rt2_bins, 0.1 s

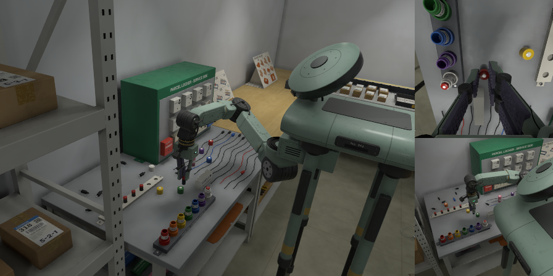R 569 158 129, 1 0 -100, 100 0 1, 14. Base. Camera -9 1142 857, 40 -81 -43, -88 -48 8

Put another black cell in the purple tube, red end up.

0 111 128 129 128 128 128 232 128 128 128
